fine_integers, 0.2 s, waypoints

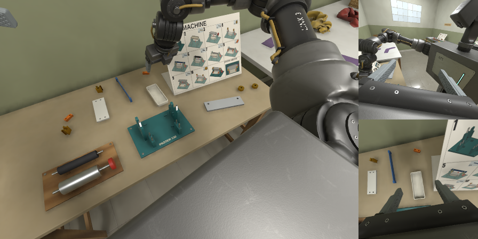R 616 -309 987, 46 -1 -89, -4 -100 -1, 84. L 376 42 1293, -54 -82 -18, -81 56 -15, 110. Base. Camera 109 -43 1391, 47 -35 -81, -59 -80 0
61565,-30876,98675,-30485,680,-7448,8400,37611,4163,129256,7457,-16660,8271,11000,0,0,0

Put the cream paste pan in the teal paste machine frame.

63501,-29801,93506,-30885,1280,-6181,8400,37614,4111,129296,7455,-16660,8269,11000,4,0,3
